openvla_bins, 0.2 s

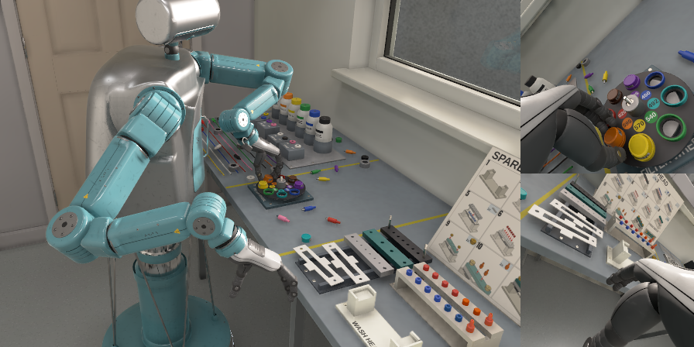R 3 246 995, -1 89 45, 100 1 1, 96, tips 15 -12 123, 23 106 124, 6 106 125. L 23 7 1507, -1 89 45, -89 20 -42, 31, tips 14 -24 124, 24 -69 125, 6 -70 125. Base. Camera 725, 1 -89 -45

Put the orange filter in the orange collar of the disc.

128 128 128 128 128 128 255 128 128 128 128 128 128 128 128 128 128 128 128 128 128 128 91 128 128 128 128 128 128 128 128 129 128 128 128
